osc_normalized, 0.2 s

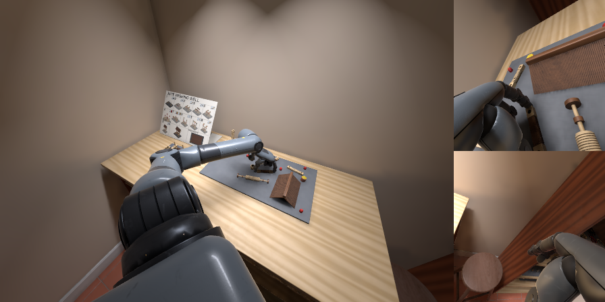R 540 -275 1139, 0 0 -100, 100 0 0, 96, tips 17 -13 122, 29 106 123, 6 107 125, -18 107 121. L 541 453 824, 0 0 -100, -90 43 0, 52, tips 16 0 124, 28 -94 125, 6 -44 70, -13 -40 62. Base. Head 60 39. Camera 93 74 1399, 39 67 -63, 87 -50 0

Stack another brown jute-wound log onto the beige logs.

[0.000, 0.000, 0.000, 0.000, 0.000, 0.000, -1.00, 0.000, 0.000, 0.000, 0.000, 0.000, 0.000, 0.000, 0.000, 0.000, 0.000, 0.000, 0.000, 0.000, 0.000, 0.000, 0.000, 0.000, 0.000, 0.21, 0.000, 0.000, 0.000, 0.000, 0.000, 0.000, 0.000, 0.000, -0.011, 0.000, 0.000, -0.010, 0.000, 0.000, 0.000, 0.000, 0.000]
